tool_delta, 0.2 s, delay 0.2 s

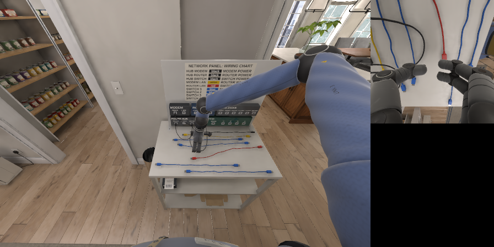R 72 723 542, -8 100 1, -8 0 -100, 22, tips 0 -23 159, 15 22 160, -15 22 160. Base. Head 0 42. Camera 811, 0 67 74, 100 0 0

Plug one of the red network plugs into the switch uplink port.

R485539511498501468501t500500500i500500500m500500500 B500500500 E501500
